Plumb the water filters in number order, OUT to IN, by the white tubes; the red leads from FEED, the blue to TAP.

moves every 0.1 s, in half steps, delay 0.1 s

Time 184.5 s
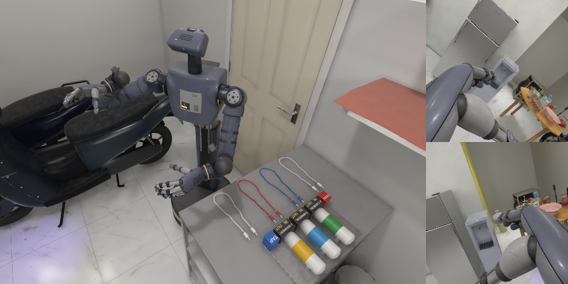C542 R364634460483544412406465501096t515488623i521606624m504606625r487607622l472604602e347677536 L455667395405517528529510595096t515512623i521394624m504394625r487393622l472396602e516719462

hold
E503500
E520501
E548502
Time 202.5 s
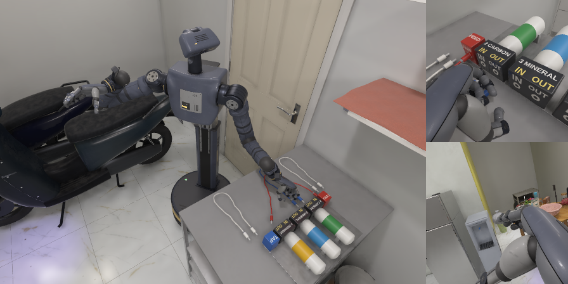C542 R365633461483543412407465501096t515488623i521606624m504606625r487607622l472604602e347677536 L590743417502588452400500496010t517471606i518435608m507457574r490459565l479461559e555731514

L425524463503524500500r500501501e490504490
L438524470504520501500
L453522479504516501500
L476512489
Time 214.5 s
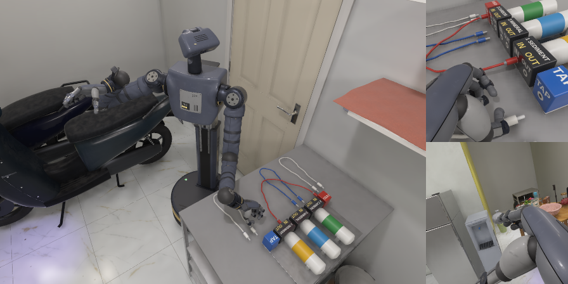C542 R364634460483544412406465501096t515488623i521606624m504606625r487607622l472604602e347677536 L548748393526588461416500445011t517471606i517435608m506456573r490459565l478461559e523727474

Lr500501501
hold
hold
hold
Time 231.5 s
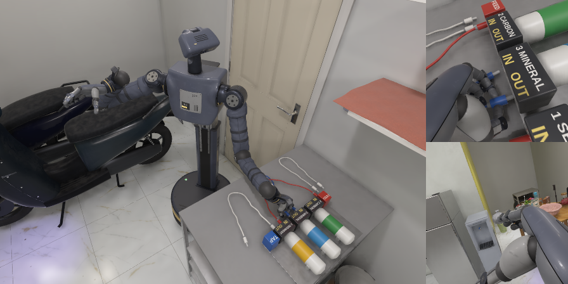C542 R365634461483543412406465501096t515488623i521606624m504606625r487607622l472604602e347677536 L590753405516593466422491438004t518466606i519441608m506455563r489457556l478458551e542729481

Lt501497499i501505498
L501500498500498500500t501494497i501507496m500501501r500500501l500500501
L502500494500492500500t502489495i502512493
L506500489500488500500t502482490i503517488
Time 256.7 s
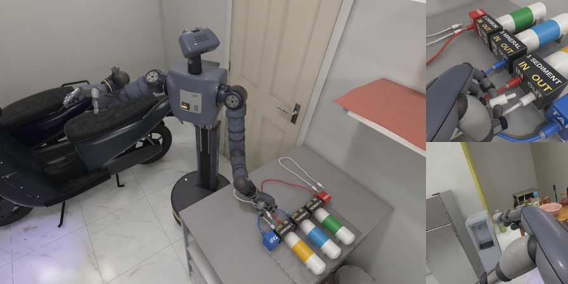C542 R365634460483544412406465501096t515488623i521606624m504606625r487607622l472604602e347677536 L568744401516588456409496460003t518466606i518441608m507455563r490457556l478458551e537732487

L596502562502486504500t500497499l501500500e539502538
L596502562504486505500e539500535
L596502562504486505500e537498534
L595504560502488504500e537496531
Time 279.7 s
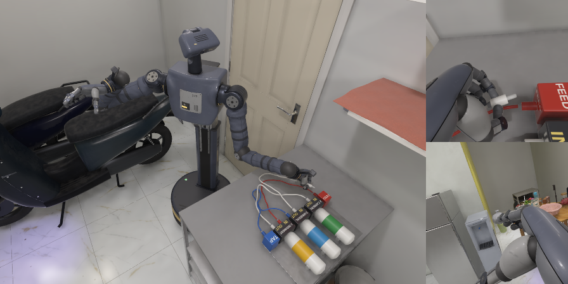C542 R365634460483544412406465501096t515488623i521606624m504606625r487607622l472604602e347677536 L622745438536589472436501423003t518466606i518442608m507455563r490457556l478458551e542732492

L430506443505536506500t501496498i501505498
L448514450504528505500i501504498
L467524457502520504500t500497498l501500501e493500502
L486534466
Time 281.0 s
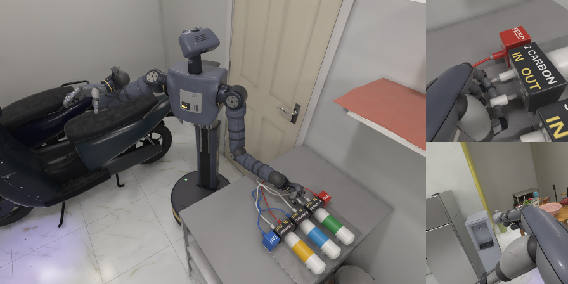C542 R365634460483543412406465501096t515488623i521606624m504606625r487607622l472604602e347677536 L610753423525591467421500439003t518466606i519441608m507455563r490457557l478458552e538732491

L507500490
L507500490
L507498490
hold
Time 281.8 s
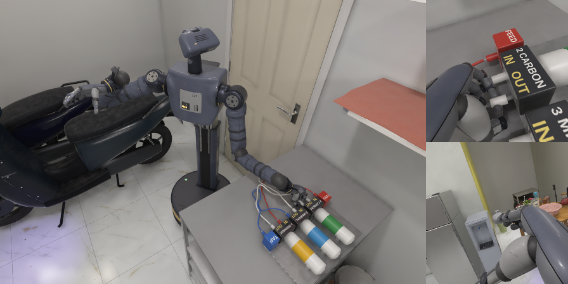C542 R365634460483543412406465501096t515488623i521606624m504606625r487607622l472604602e347677536 L612753420525591467421500439003t517466606i518441608m507455563r490457557l478458552e539731488

L506500489500488500500t502489495i502512493
L508500486500488500500t503486494i503514492m500499499r500500499
L511500486500488500500t503484492i503516491r500499499
L510500487500488500500t504482490i504517489l500500499
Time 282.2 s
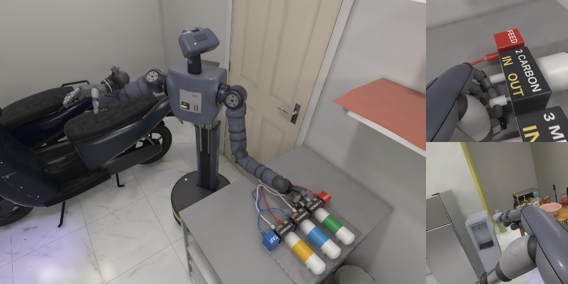C542 R364634461483543412406465501096t515488623i521606624m504606625r487607622l472604602e347677536 L613753418528591470427500431002t516466606i518442607m507455563r490457556l478458552e539730482

L511498486500490500500t505480488i504519487
L512500484500492500500t506478486i505521486
L512500484500494500500i505521486
L512500484
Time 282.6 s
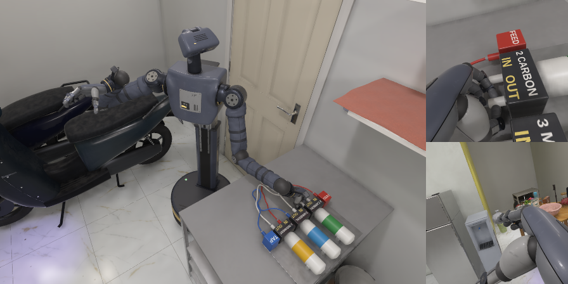C542 R364634461483543411406465501096t515488623i521606624m504606625r487607622l472604602e347677536 L613753418530591471431499427002t515465605i518442607m507455563r490457556l478458551e540729479

L511500489500504500500t507478486
L510498490500512500500
L508500493500516500500
L504500498498516499500
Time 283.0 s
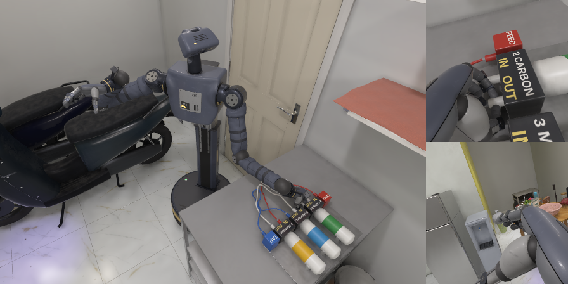C542 R364634461483543411406465501096t515488623i521606624m504606625r487607622l472604602e347677536 L614753417528591470428500430002t515465606i518442607m507455563r490457556l478458551e540729479

L500500500500514500500
L499500502500510500500
L498500503500506500500
L496500505500504500500
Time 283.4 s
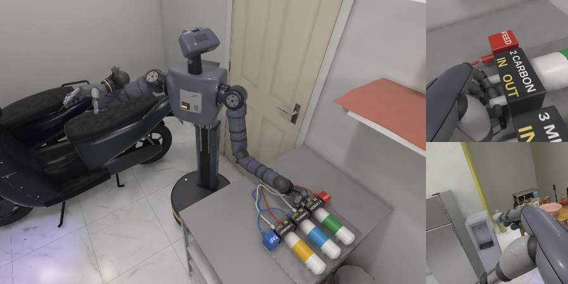C542 R365634460483543412406465501096t515488623i521606624m504606625r487607622l472604602e347677536 L613753418526591468422500437002t517465606i518443607m507455563r490457556l478458551e540730484

L496500505t504481488i504517489m500500499r499500499
Lt504482489i504516490
Lt503479487i504518488
Lt504477485i505520486
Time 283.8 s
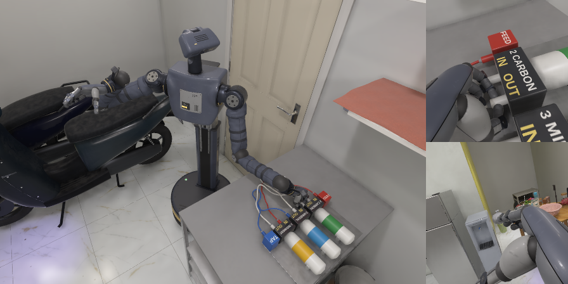C542 R365634460483543412407465501096t515488623i521606624m504606625r487607622l472604602e347677536 L613753418526591467422500438002t518466606i518443607m507455562r489457556l478458551e540730485

Lt503482490i504516490
L499500502t501494497i501506497
L499496502t500501500i500499500e505502506
L494480508t500502500i500498500
L488462516t500504501i500497500
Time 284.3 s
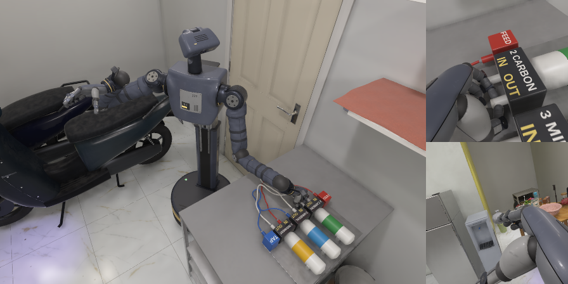C542 R365634460483544412406465501096t515488623i521606624m504606625r487607622l472604602e347677536 L613751418526591468422500438004t518467606i518441608m507455562r489457555l478458551e541731485

L479450517497502500500t500505500i499496499
L470452510i499495500m500501505r500502504l500501504
L453466486t499501499m500501506r500501503l500501503
L432482463499502502500t499500500m500501506r501502507l501502506
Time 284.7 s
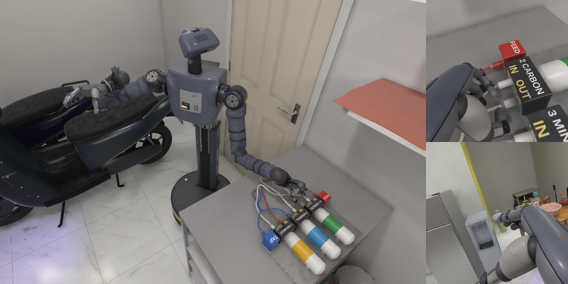C542 R365633461483543412406465501096t515488623i521606624m504606625r487607622l472604602e347677536 L608742420525591466421499438011t518472606i518436607m507456564r489458558l478459552e539731486

L419492450498502503500m499500506r500501504l500500503e465494473
L416494445498502503500m499500506r500500502l500499503
L414496444498504503500m500500505r500500502l500500502
L414496444498504503500m500500502
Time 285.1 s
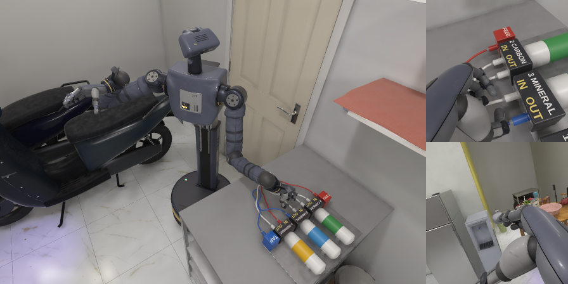C542 R365634460483544412406465501096t515488623i521606624m504606625r487607622l472604602e347677536 L591740410523591464420497440011t518471607i518435608m506456572r490459562l478459557e531730480

L416498445498504503500m500500501r500500502
L416498445498504503500r500500502l501500501
L414498444498502503500l501500501
L416496445498502503500e464478468
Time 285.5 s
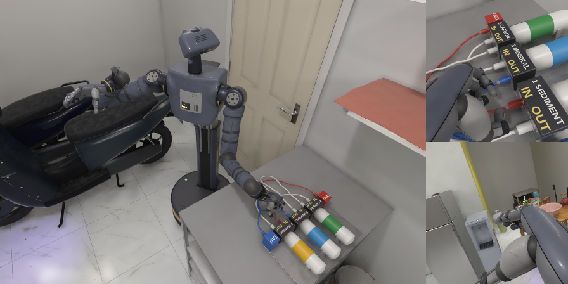C542 R365634460483543412406465501096t515488623i521606624m504606625r487607622l472604602e347677536 L570740396520590462419494442011t517471607i518435608m506456574r490459565l479460559e519725472

L422500447498504503500r500500501l500501501
L432506450498504503500
L456518459
L484528468
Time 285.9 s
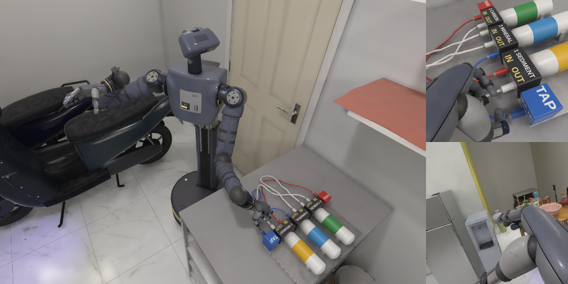C542 R365634460483543412406465501096t515488623i521606624m504606625r487607622l472604602e347677536 L556740386518590461418492444011t517471607i518435608m506456574r490459566l478461560e514722467

L504536475
L511536479
L512532484499500502500
L507528490
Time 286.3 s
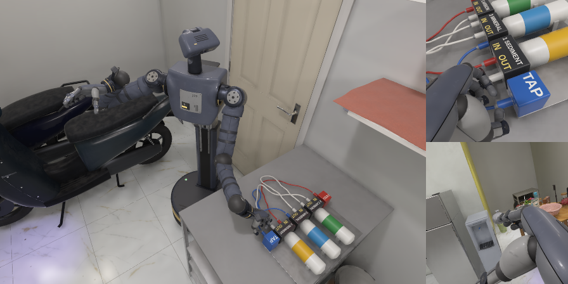C542 R365633460483543412406465501096t515488623i521606624m504606625r487607622l472604602e347677536 L557749381518590460418491444011t517471607i518435608m506456574r490459566l478461560e515720463

L504524495
L502518497
L501510498
L503504500
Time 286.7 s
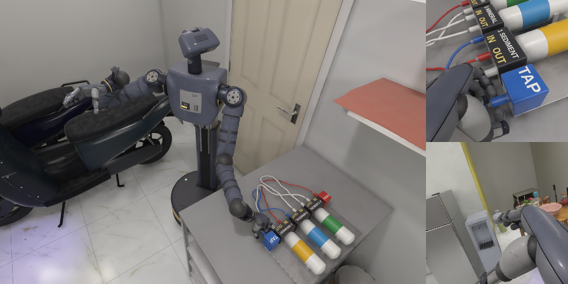C542 R365634460483543412406465501096t515488623i521606624m504606625r487607622l472604602e347677536 L558753380518590460418491444011t517471607i518435608m506456574r490459566l478461560e515720463

hold
Lt500495500i501505500
hold
Li500505500
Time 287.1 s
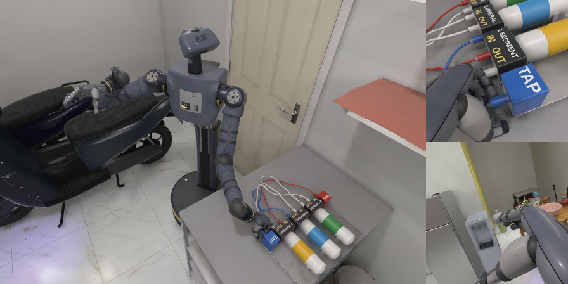C542 R365634460483543412406465501096t515488623i521606624m504606625r487607622l472604602e347677536 L558753380518590460418491444006t517468607i518438608m506456574r490459566l478461560e516720463

Lt500498500i500505500
Lt500499498i500504498
Lt501489494i502513493m500500498r500500498l501499498
L498500499t503480488i505520487m500500497r500500497
Lt503477486i505522485m500500497r500500497l501499497
Lm500500497r500500497
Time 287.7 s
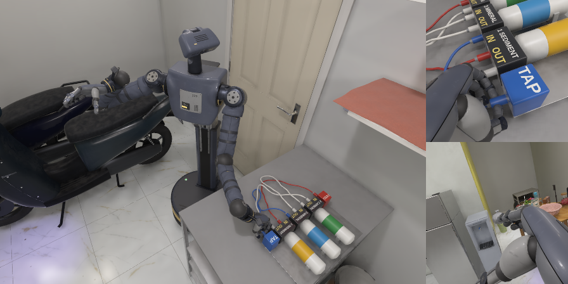C542 R365634460483543412406465501096t515488623i521606624m504606625r487607622l472604602e347677536 L558753380518590460418491444001t518466605i518442607m506456571r490459564l479460558e516720463

Lm500500497r500500497l500500498
Lm500500497r500500497l500500498
Lt503478486i505522485m500500497r500500497l500500498
hold
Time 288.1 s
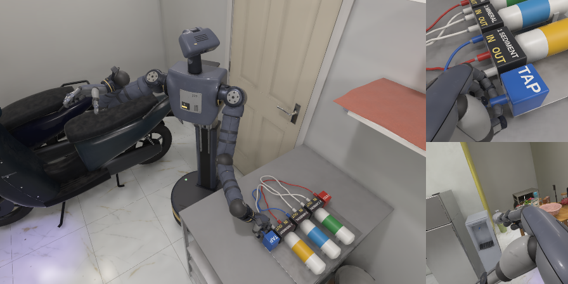C542 R365634460483543412406465501096t515488623i521606624m504606625r487607622l472604602e347677536 L558753380517590460418491444001t518465606i518442607m506456568r490459561l479460555e516720463

L501500498500498500500m500500497r500499497l500499498
L502500497502492501500
L504500495502486501500
L506500492500482500500m500499498r500499498l500499498
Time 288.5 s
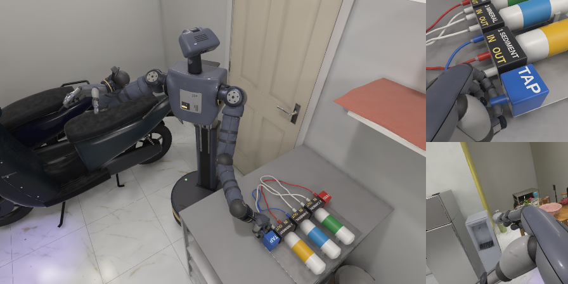C542 R365633461483543412406465501096t515488623i521606624m504606625r487607622l472604602e347677536 L558753380518590461419491442001t517465606i518442607m506456565r490459558l478459553e515719462

L507500490500486500500
L507500490500496500500
L506500495500506500500
L503502500500512500500
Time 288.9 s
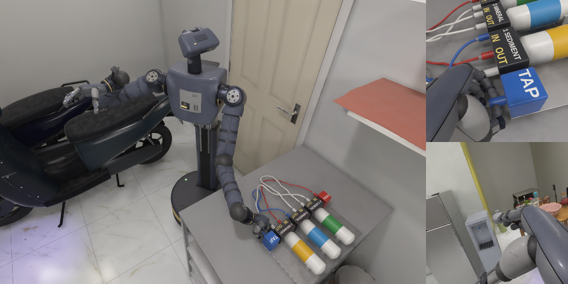C542 R364634461483543412406465501096t515488623i521606624m504606625r487607622l472604602e347677536 L558753379521591463424491436001t515464606i518442607m506455563r490458556l478458551e515717460

L500502503498514499500
L499502504498514499500
L499500504500510500500
hold
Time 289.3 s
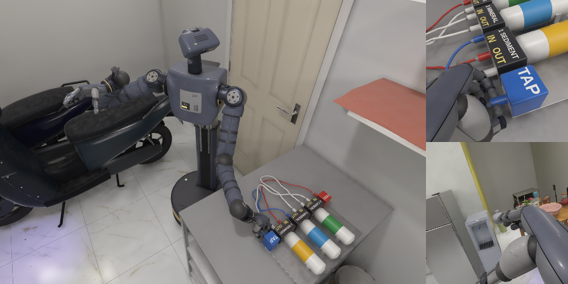C542 R365634460483544412406465501096t515488623i521606624m504606625r487607622l472604602e347677536 L558753380518590460418491443001t517465606i518442607m506455563r490458556l478458551e516720463

hold
L501500498500492500500
L503500492502482501500
L506500489502478501500
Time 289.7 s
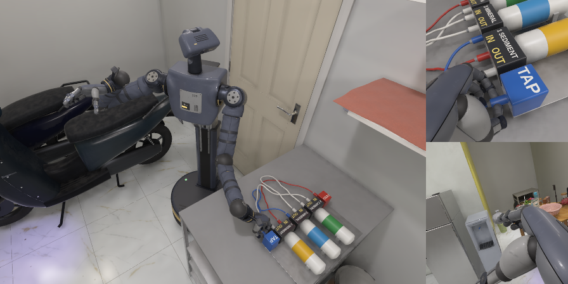C542 R365634461483543412406465501096t515488623i521606624m504606625r487607622l472604602e347677536 L558753380518590461420491441001t517465606i518442607m506455563r490458556l478458551e515718461

L507500488502478501500
L508500486500480500500
L511500486500484500500
L511500486500488500500
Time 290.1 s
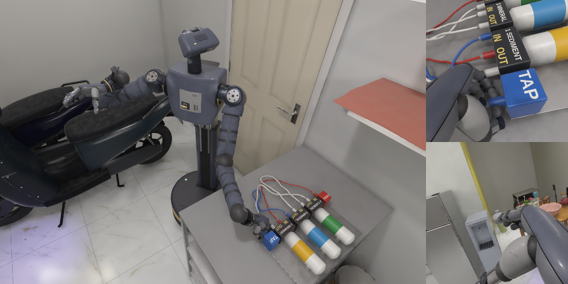C542 R364633461483543411406465501096t515488623i521606624m504606625r487607622l472604602e347677536 L558753379523591466430491429001t514464606i518442607m506455563r490458556l478458551e515714455

hold
L511502486500506500500
L511502489498516499500
L509502492498520499500
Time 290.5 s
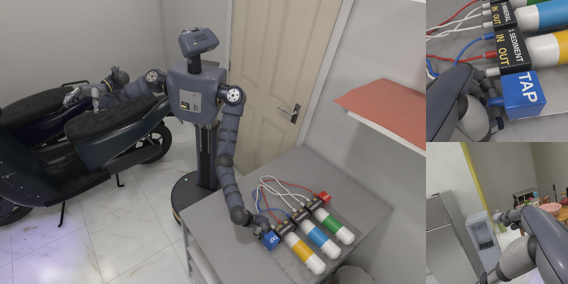C542 R364634461483543411406465501096t515488623i521606624m504606625r487607622l472604602e347677536 L558753379523591466430492429001t513464605i518442607m506455563r490458556l478458551e516714456

L505502496498520499500
L503500500498518499500
L502500501498514499500
L499500504500510500500
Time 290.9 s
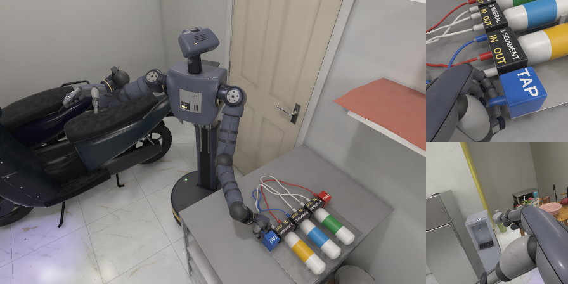C542 R365634460483543412406465501096t515488623i521606624m504606625r487607622l472604602e347677536 L558753379520590462421491439001t516465606i518442607m506455563r490458556l478458551e515718461

L496500505
L498500503499502502500
hold
L498500503
